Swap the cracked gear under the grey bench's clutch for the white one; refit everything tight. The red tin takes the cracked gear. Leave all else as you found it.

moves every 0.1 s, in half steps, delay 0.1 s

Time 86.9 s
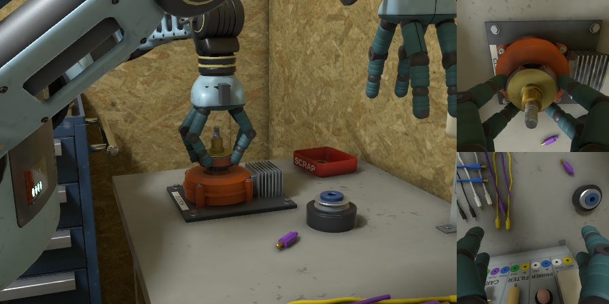C516 R552527397500600500490500599111t519434631i519566631m481566631r481434631e491489353 L497560460500600500596500526058t519536630i519462631m481476631r481523630e451514521

L498494498t500507500i500493500m500489500r500511500
L498482498t500518500i500482500m500472500r500528500e498486496
L500460498t500514501i500486500m500477501r500524501
L500430498500498500500t499506500i500494500m500484500r500517500
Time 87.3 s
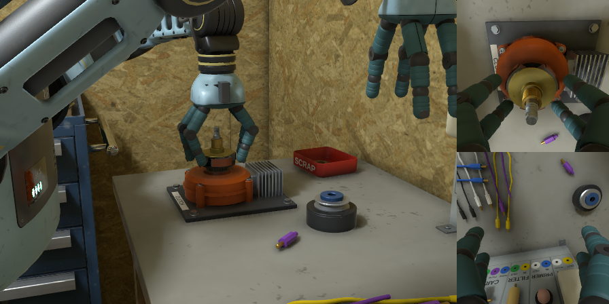C516 R552527397500600500490500599111t519434631i519566631m481566631r481434631e491489353 L497559460500600500596500526080t519548631i519452631m481461631r481538631e451513521

L510408492500490500500i500502500r500506500
L530398480500474500500
L555412465500454500500t500499500
L581454449502432500500
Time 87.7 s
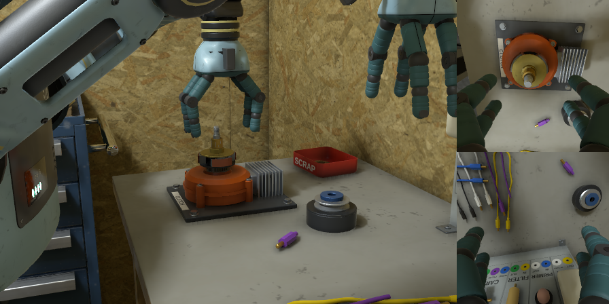C516 R552527398500600500490500599111t519434631i519566631m481566631r481434631e491489353 L500545459500600500594500534083t518550631i519450631m481451631r481549631e452508518

L599500439500416500500
L611540432500406500500e585472423
L617562430500402498500
L619572430500400498500
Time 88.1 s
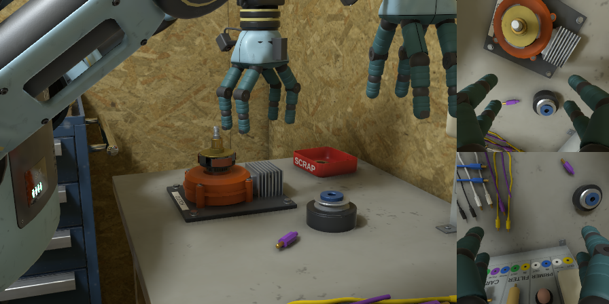C516 R552527397500600500490500599111t519434631i519566631m481566631r481434631e491489353 L515544450499600500570501571083t518549631i519450631m481451631r481549631e464501508

L615574432500404498500
L603570438500414496500
L583562451500430496500
L554554467500452496500
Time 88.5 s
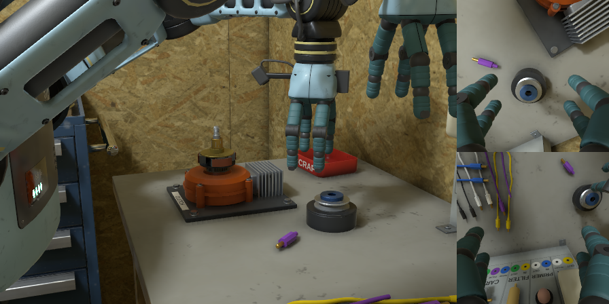C516 R552527397500600500490500599111t519434631i519566631m481566631r481434631e491489353 L533556439499600500526501597083t518549631i519451631m481451631r481549631e477501493

L530540482500472498500
L512526492
hold
hold
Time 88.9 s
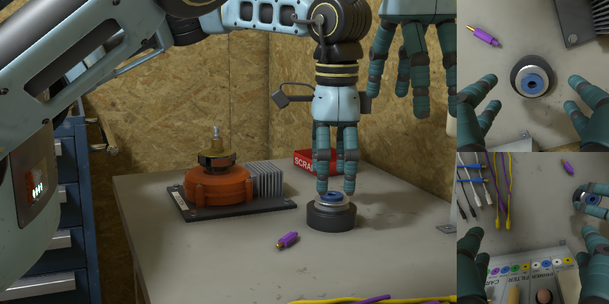C516 R552527397500600500490500599111t519434631i519566631m481566631r481434631e491489353 L539562436499600500510500600083t518549631i519451631m481451631r481549631e482503487

L498502498500500498500
hold
hold
L496512500
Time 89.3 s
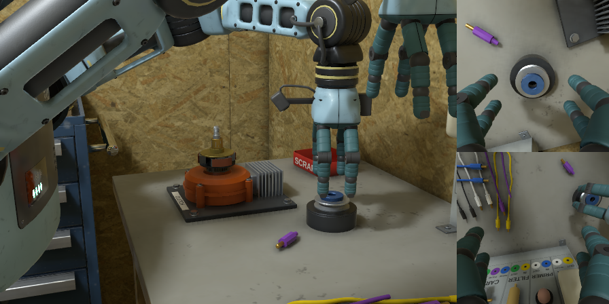C516 R552527397500600500490500599111t519434631i519566631m481566631r481434631e491489353 L539563436500600500509500600083t518549631i519451631m481451631r481549631e482504487

L496528500
L496550500
L498564498
L498564498
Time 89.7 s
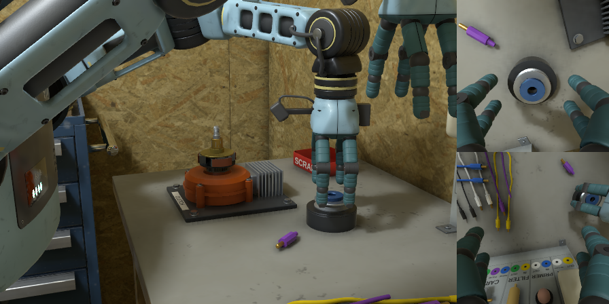C516 R552527397500600500490500599111t519434631i519566631m481566631r481434631e491489353 L539567436500600500509500600083t518549631i519451631m481451631r481549631e482505488

L498552498
L498530500
L498514500
hold
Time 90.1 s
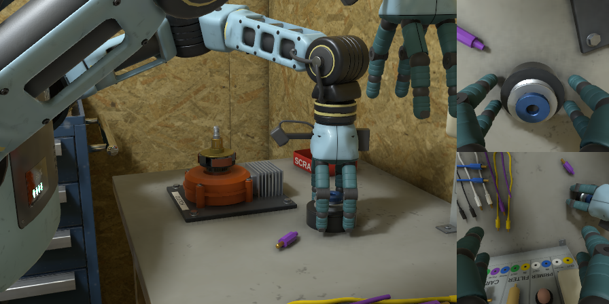C516 R552527397500600500490500599111t519434631i519566631m481566631r481434631e491489353 L539576436500600500509500600083t518549631i519451631m481451631r481549631e484508488

hold
hold
Lt500493500i500505500m500506500r500494500
Lt500487500i500511500m500512500r500488500
Lt500487500i500511500m500512500r500488500
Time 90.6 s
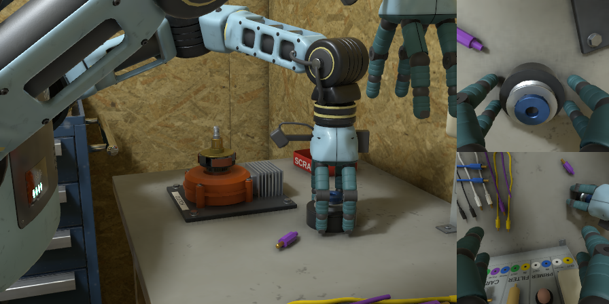C516 R552527397500600500490500599111t519434631i519566631m481566631r481434631e491489353 L539576436500600500509500600077t518546631i519452631m481453631r481547631e484509488

Lt500495500i500510500m500505500r500495500
Li500504500m500500499r500495500
Lt500490499i500513499m500514499r500486499
Lt500471493i500540489m500542488r500459488
L498498498t500457483i500560469m500560469r500441468
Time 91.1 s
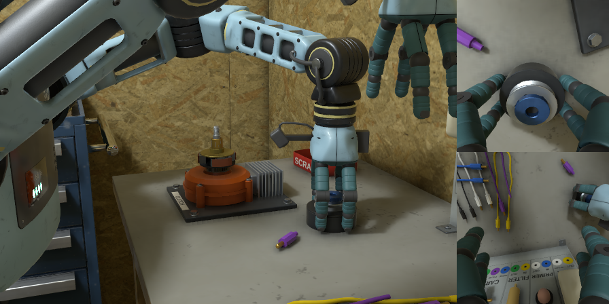C516 R552527397500600500490500599111t519434631i519566631m481566631r481434631e491489353 L539576436500600500509500600059t519537631i519461631m481461631r481537631e484509488

L496488498t500456481i500561465m500561465r500441464
L494474500t499463486i500556473m500556473r500447473
L488452504t499469491i500549481m500549481r500455481
L478434510t499476494i500540487m500541487r500463487
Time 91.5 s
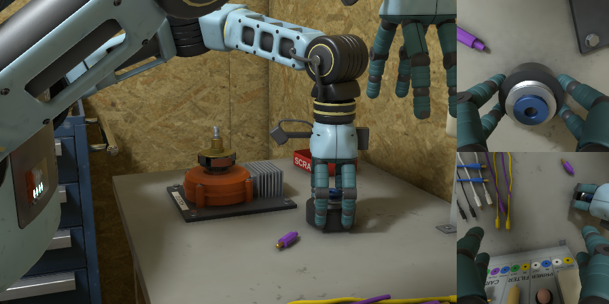C516 R552527397500600500490500599111t519434631i519566631m481566631r481434631e491489353 L538574436500600500509500600057t519535630i519461631m481462631r481535631e483508488

L464414519t499481497i500532492m500533492r500471492e468460522
L450404529t499483498i500529494m500529494r500474494
L435406537t499484498i500527495m500528495r500475495
L423412545t499482496i500530493m500530493r500473493
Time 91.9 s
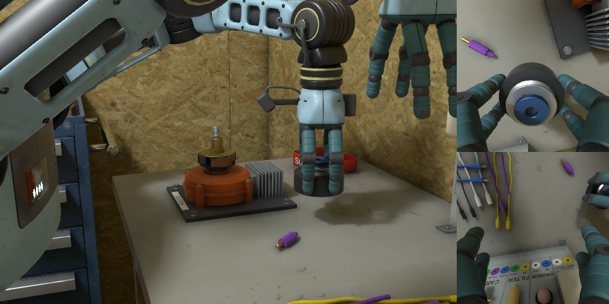C516 R552527397500600500490500599111t519434631i519566631m481566631r481434631e491489353 L533561439500600500509500600059t519536630i519461631m481461631r481536631e479503492

L415420549t499480496i500532492m500533492r500470492
L411422553t499479496i500533492m500534492r500469492
L409426553
L407428553
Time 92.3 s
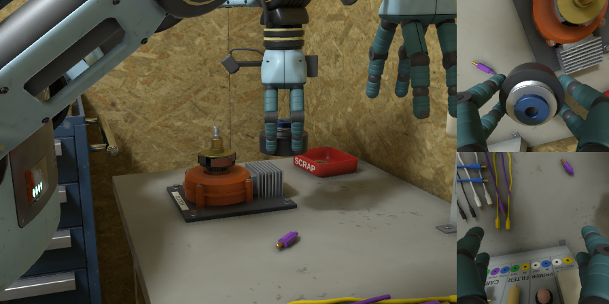C516 R552527397500600500490500599111t519434631i519566631m481566631r481434631e491489353 L520548448501600499509501600059t519536630i519461631m481462631r481536631e468498502

L405440553
L403456555
L409478553i500532492m500533492
L421496547
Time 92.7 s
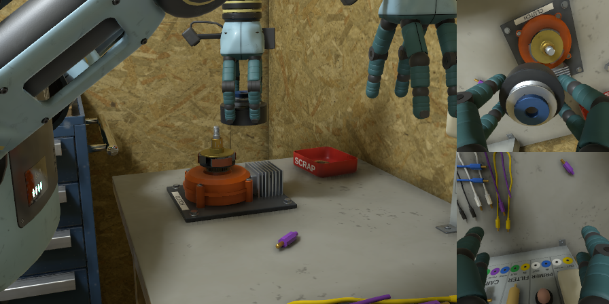C516 R552527397500600500490500599111t519434631i519566631m481566631r481434631e491489353 L505540457501600499509501600059t519536630i519461631m481462631r481536631e456499512

L442510533
L462516519
L480512506
hold
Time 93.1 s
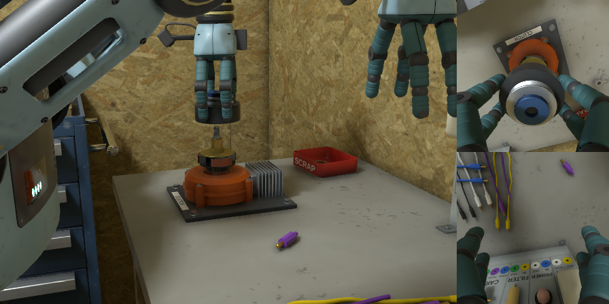C516 R552527398500600500490500599111t519434631i519566631m481566631r481434631e491489353 L496541462501600499509501600059t519536630i519461631m481462631r481536631e447504518

hold
hold
L498510500
L500524500e498504502
L500542500
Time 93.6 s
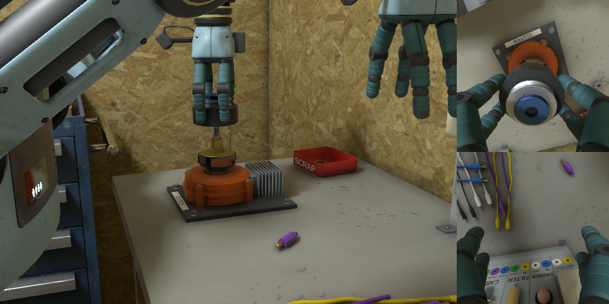C516 R552527397500600500490500599111t519434631i519566631m481566631r481434631e491489353 L496542463500600500509500600059t519536630i519461631m481462631r481536631e447504519

L500552498
L498552498
L498544498
L498528498
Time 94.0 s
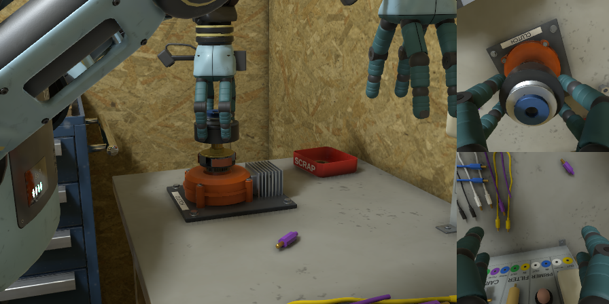C516 R552527398500600500490500599111t519434631i519566631m481566631r481434631e491489353 L496550463500600500509500600059t519536630i519461631m481462631r481536631e447507520

L498516498
L498506498
L496502500
L496500498
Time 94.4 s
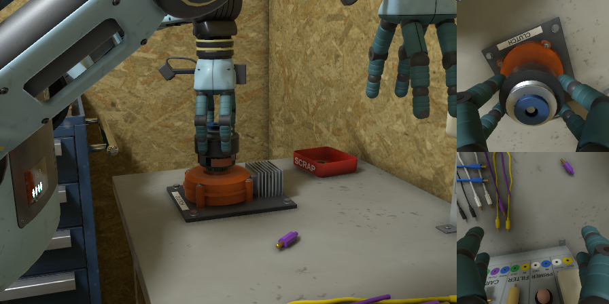C516 R552527397500600500490500599111t519434631i519566631m481566631r481434631e491489353 L496554463500600500509500600059t519536630i519461631m481462631r481536631e447508520

L496500496
L498502494
L500502494
L502502496
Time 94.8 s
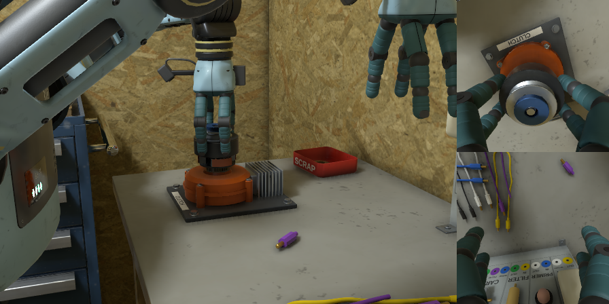C516 R552527398500600500490500599111t519434631i519566631m481566631r481434631e491489353 L496555463500600500509500600059t519536630i519461631m481462631r481536631e446509521

L500502500
hold
L496502498t499480496i501532492m501532492r501470492
L496506498
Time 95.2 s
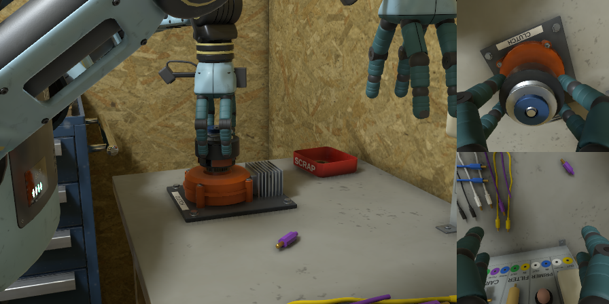C516 R552527397500600500490500599111t519434631i519566631m481566631r481434631e491489353 L496556463500600500509500600059t519536630i519461631m481462631r481536631e447509521

L496510498
L498514498
L498514498
hold
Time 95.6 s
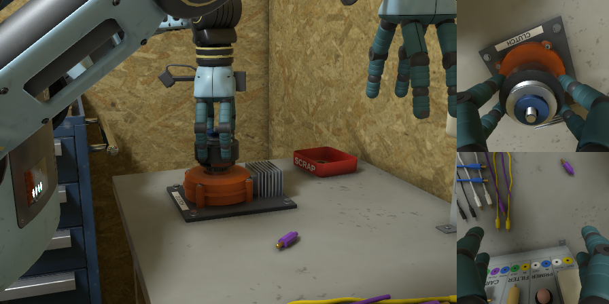C516 R552527397500600500490500599111t519434631i519566631m481566631r481434631e491489353 L496557463500600500509500600059t519536630i519461631m481461631r481536631e447509521

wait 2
L498500498t500485498i501524496m501525496r501477495
Lt500495499i500508499m500509499r500492499
Lt500501500i500499500m500499500r500501500
Lt500503500i500497500m500497500r500503500
L498490498t500505500i500495500m500495500r500505500
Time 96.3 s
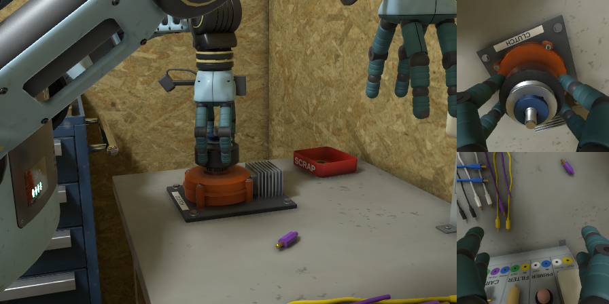C516 R552527397500600500490500599111t519434631i519566631m481566631r481434631e491489353 L496559463500600500509500600061t519537630i519460631m481460631r481537631e447510521

L498480498t499512500i500489500m500490500r500511500
L498460498m500490500r500511500
L498444498t500506501i500496500m500495500r500507500
L498434496m500499500r500502500e500472490
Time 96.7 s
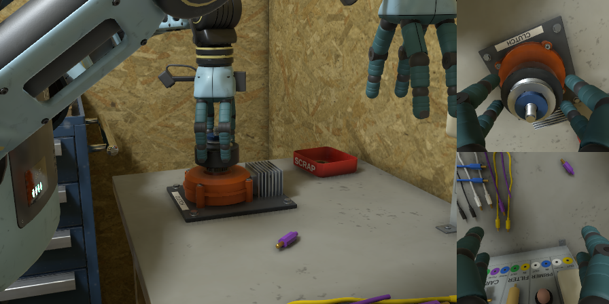C516 R552527397500600500490500599111t519434631i519566631m481566631r481434631e491489354 L496555463500600500509500600082t518549631i519450631m481451631r481547631e446509521

L498432496
L498442498t500499500m500501500
L498454498m500501500
hold
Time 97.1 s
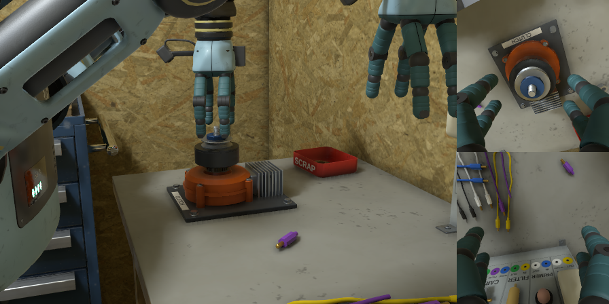C516 R552527397500600500490500599111t519434631i519566631m481566631r481434631e491489353 L496546463500600500509500600081t519549631i519451631m481451631r481548631e446505519

L500486498
hold
L498498498
hold
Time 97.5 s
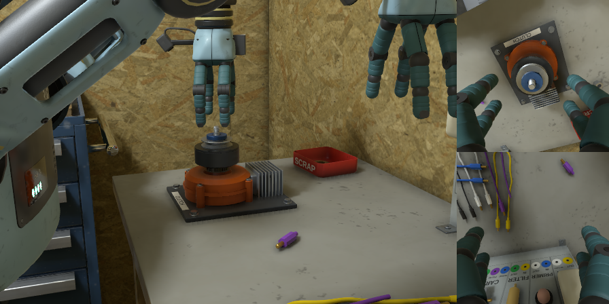C516 R552527397500600500490500599111t519434631i519566631m481566631r481434631e491489353 L496543463500600500509500600080t519548631i519451631m481451631r481548631e447504519

hold
L502494508t500488500i500511500m500512500r500489500
L510486520
L521476542t500488500i500511500m500512500r500489500
L531468560500498500500t500488500i500511500m500512500r500489500
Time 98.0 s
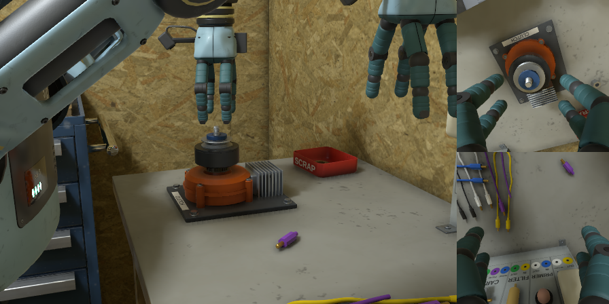C516 R552527397500600500490500599111t519434631i519566631m481566631r481434631e491489353 L497542465500600499509501600062t519538631i519459631m481460631r481540631e446504519

L541474579t500488500i500512500m500512500r500488500
L547488591t500493500i500512500m500512500r500488500
L549524595502498500500t500494500i500505500m500505500r500495500
L547558593t500497500i500506500m500505500r500494500
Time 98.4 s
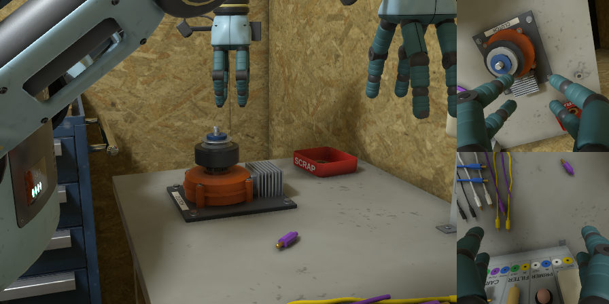C516 R552527397500600500490500599111t519434631i519566631m481566631r481434631e491489353 L504538477500600499509501600039t519527631i519471632m481473631r481528632e445506520

L545586591502496500500t500489497i500515496m500515496r500485496
L545598589t500499500i500504500m500502500r500497500e490536514
L543604589502496498500
L541602585r500505501
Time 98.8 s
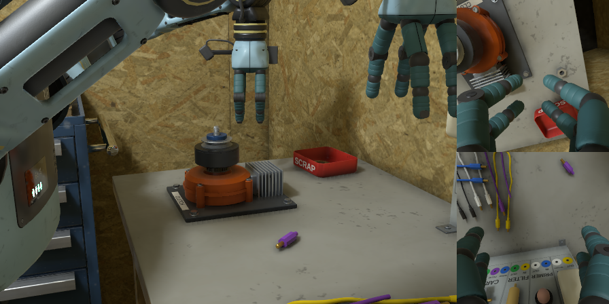C516 R552527398500600500490500599111t519434631i519566631m481566631r481434631e491489353 L512551492499600498507502600024t519520630i519480630m481480630r481520630e444513523

L537594575
L531582564m500499500
L521566542i500499500
L510548524
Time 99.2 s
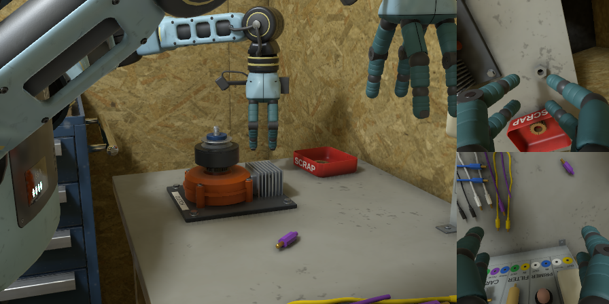C516 R552527398500600500490500599111t519434631i519566631m481566631r481434631e491489353 L518566504499600499506501600030t519523631i519477631m481476631r481524631e444517524

L504528510
L500514502
hold
hold
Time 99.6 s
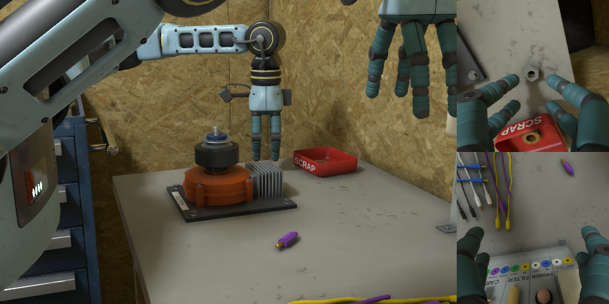C516 R552527397500600500490500599111t519434631i519566631m481566631r481434631e491489353 L519571507500600499506501600031t519524631i519476631m481476631r481524631e445519524

L498498498
hold
L498504498500496500500
L498514498500492500500
L498524498500490500500
L498530498
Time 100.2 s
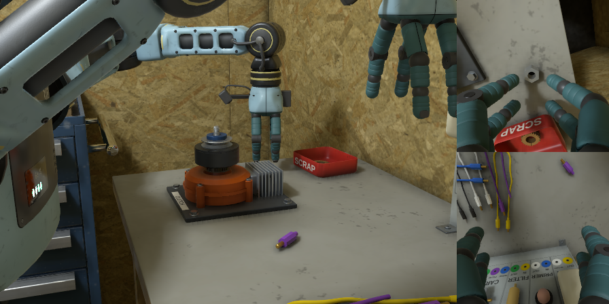C516 R552527397500600500490500599111t519434631i519566631m481566631r481434631e491489353 L519572507500600499504501600031t519524631i519476631m481476631r481524631e445519524

L498524498
L498516498
hold
hold
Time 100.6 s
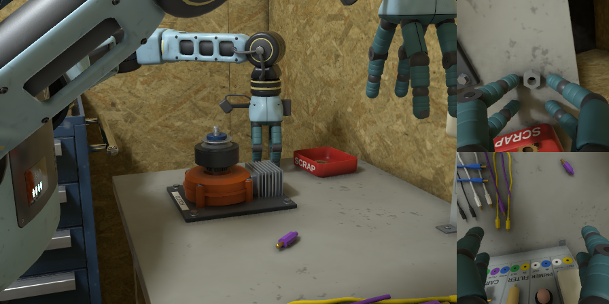C516 R552527398500600500490500599111t519434631i519566631m481566631r481434631e491489353 L519577507500600499501501600031t519524631i519476631m481476631r481524631e445520524

hold
hold
Lt500494500i500506500m500505500r500490500
L500496496
Lt500494500i500506500m500505500r500495500
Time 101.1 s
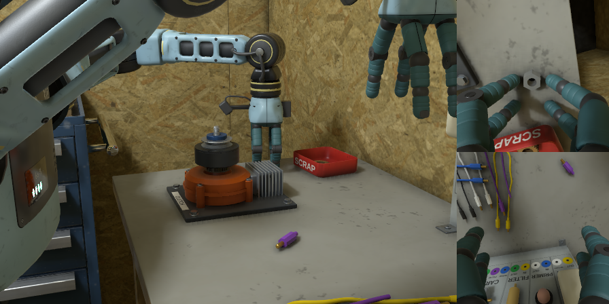C516 R552527397500600500490500599111t519434631i519566631m481566631r481434631e491489353 L519577507500600499501501600026t519521631i519478631m481478631r481521631e445520524

Lt500495500i500506500m500505500r500496500
Lm500505500
L498496498t500496498i500506498m500505498r500494498
L498488498t500485493i500523489m500521490r500478489
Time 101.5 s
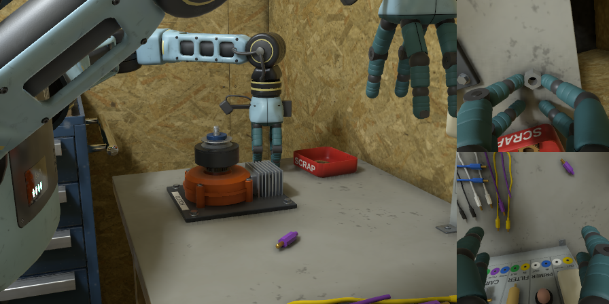C516 R552527397500600500490500599111t519434631i519566631m481566631r481434631e491489353 L520577506500600499501501600016t519516631i519483632m481484631r481514631e445520524

L498474494t500476487i500536478m500533480r500466479
L496456482502496500500i500535478m500529482r500471481
L495438464502494500500t500478489i500534479m500522486r500478486
L491418444502492500500t500479490m500522487e510466490
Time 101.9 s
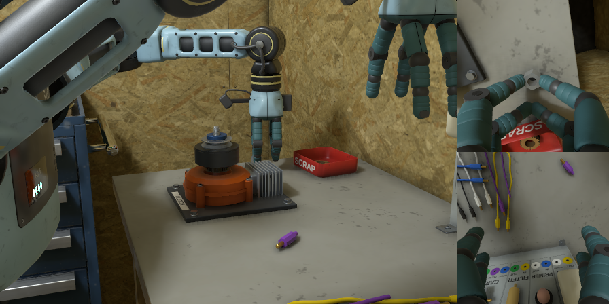C516 R552527398500600500490500599111t519434631i519566631m481566631r481434631e491489353 L519573505500600500500500600012t519513630i519485631m481494627r481504626e445520524

L491402428500492500500
L485398418500490500500i500534480m500521487r500479487
L477400410500488500500t500480490i500533480m500521487r500480487
L463416403500484500500t500481491i500532481m500520488r500480488
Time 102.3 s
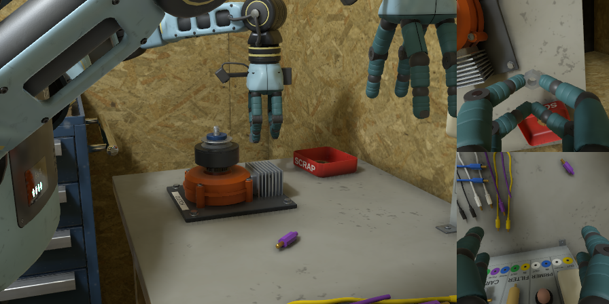C516 R552527397500600500490500599111t519434631i519566631m481566631r481434631e491489353 L518558494500600500495500600012t519513630i519485631m481494627r481504627e447514522

L448432395498484502500i500531482m500519489r500481488
L436446389498482502500t500481492r500482489
L430454389498482502500t500482492i500531483m500518489e504464484
L435464399498482502500i500530483
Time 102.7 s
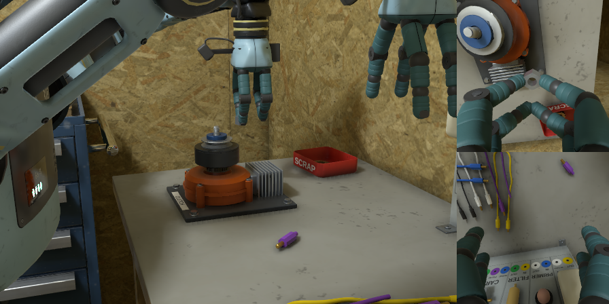C516 R552527397500600500490500599111t519434631i519566631m481566631r481434631e491489353 L510547478501600500486500599012t519514630i519485631m481494627r481504627e448509520

L443474413498486502500t500483492i500529484m500517490r500483490
L459488439498490502500t500483493i500528485m500516491r500484491
L473500460t500484493r500485491
Li500527486m500515492
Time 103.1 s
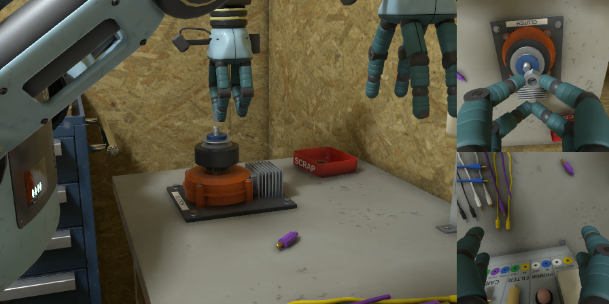C516 R552527397500600500490500599111t519434631i519566631m481566631r481434631e491489354 L501543465500600500479500598013t519514630i519485631m481494627r481504627e448504518

L494504490500498500500m500514492r500486492
Lt500485494m500514493
L498500496500500500500
Li500526487
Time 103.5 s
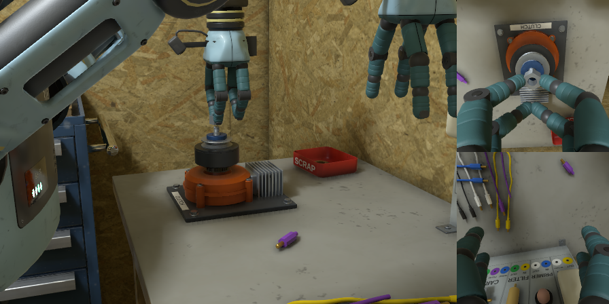C516 R552527397500600500490500599111t519434631i519566631m481566631r481434631e491489354 L501544464500600500478500597013t519514630i519485631m481493627r481504627e448503518

Li500525487m500513493r500487493
L498502498t499486495i500524488m500512494r500488494
L498508498r500489494
L498514498t500487495i500523489m500511494
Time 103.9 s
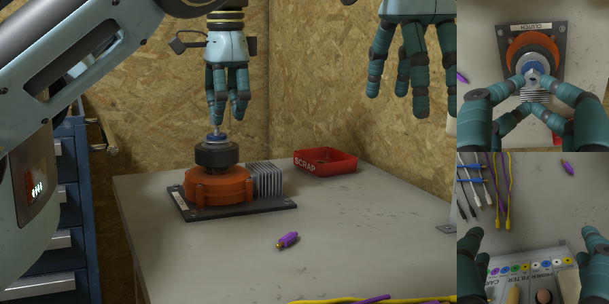C516 R552527397500600500490500599111t519434631i519566631m481566631r481434631e491489353 L501544464500600500478500598013t519514630i519485631m481493627r481504627e449503518

L500518496i500522490m500510495r500490495
L500518492500524500500t500489496i500520491m500508496r500492496
L500512486500570500500t500490496i500519492m500507497r500493497
L496504478500614500500i500517492m500506497r500494497e514502496
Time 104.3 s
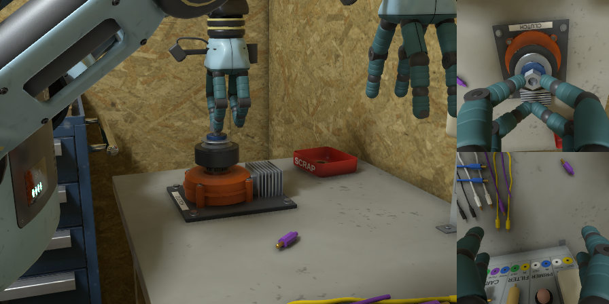C516 R552527398500600500490500599111t519434631i519566631m481566631r481434631e491489353 L501547463500600500484500599013t519515631i519485631m481493627r481504627e449504518

L492502474500642500500t500490497i500517493m500505498e516502496
L488502474500652500500i500516493r500495497e514504496
L482502476500656498500t500488496i500518492m500508496r500492496e512508498
L478502480500656500500r500493496e508512502
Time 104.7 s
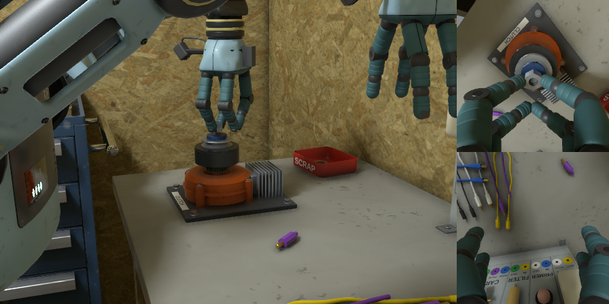C516 R552527397500600500490500599111t519434631i519566631m481566631r481434631e491489353 L500547460500600500555500583013t519515631i519486631m481492628r481505627e451505517

L476502484498656500500t500489496i500516493m500507497r500494497e504514504
L472502490498656500500m500506497
L472502494498656500500t500490496
L472502500500656500500
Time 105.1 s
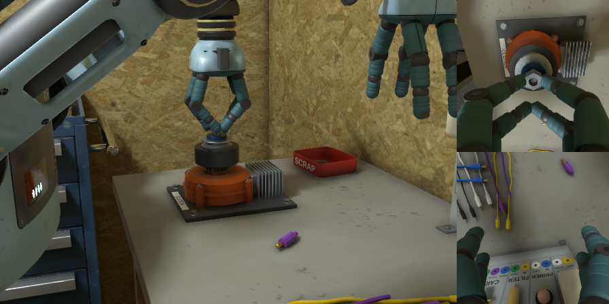C516 R552527397500600500490500599111t519434631i519566631m481566631r481434631e491489353 L496547458500600500599500513013t519515631i519486630m481493628r481505627e452507518

L472502506500656500500t500489496e490520512
L474502512500656500500t500487495i500519492m500509496r500491496e486520512
L478502516500656500500t500485494i500521490m500512494r500489494e484522514
L482500520500656500500e486522512
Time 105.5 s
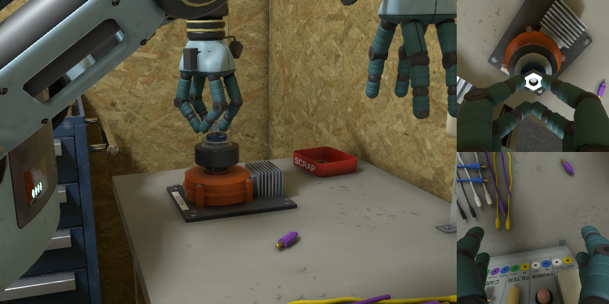C516 R552527397500600500490500599111t519434631i519566631m481566631r481434631e491489353 L493547459500600500574500433013t519515631i519486630m481493628r481504627e451510519

L486500522500656500500e486522512
L492500524500656502500m500511494e488520510
L498500524500656502500
L504500524500656500500
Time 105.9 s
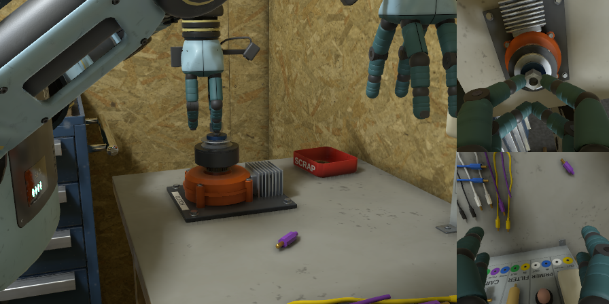C516 R552527397500600500490500599111t519434631i519566631m481566631r481434631e491489353 L491547463500600500497500400013t519515631i519486630m481493627r481504627e448513522

L508500522500656500500
L512500518500654500500
L516500514502654500500e508508500
L520500510502654500500t500487495m500510495r500490495e512504498
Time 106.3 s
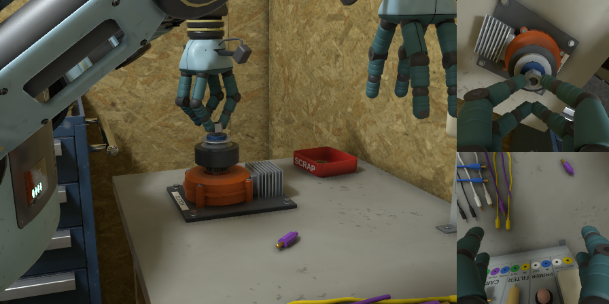C516 R552527397500600500490500599111t519434631i519566631m481566631r481434631e491489354 L493547466500600499422499437013t519515631i519486630m481493627r481504627e447517523

L522500504500656498500e514502496
L524500500500656500500i500520491e520502494
L522500494500656500500e524502492
L518500492500630500500
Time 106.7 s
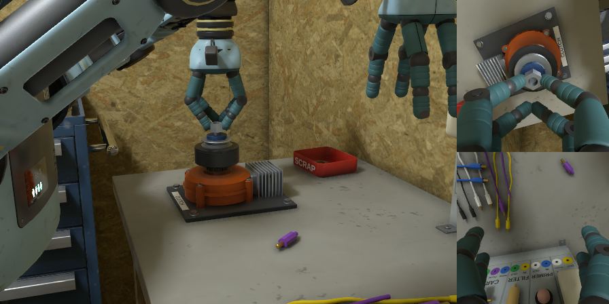C516 R552527397500600500490500599111t519434631i519566631m481566631r481434631e491489353 L497547467500600500402500518013t519515631i519485630m481493627r481504627e449517522

L510500492500584498500
hold
hold
hold
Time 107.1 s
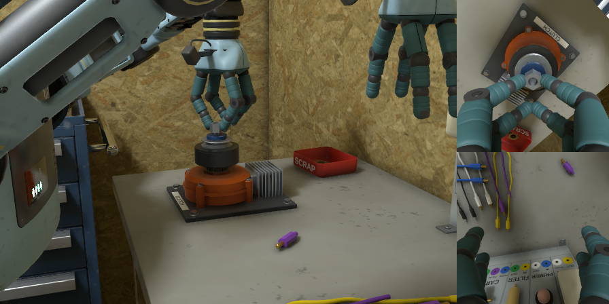C516 R552527397500600500490500599111t519434631i519566631m481566631r481434631e491489353 L499547466500600499420500560013t519515631i519485631m481493627r481504627e452518521

Lm500509496r500491495
Lt499490497i500515494m500507497r500493497
Lt500497499i500505498m500502499r500498499
L496498498502492500500t500501500i500499500m500499500r500501500
L490498502502452500500t500503500i500497500m500497500r500503500
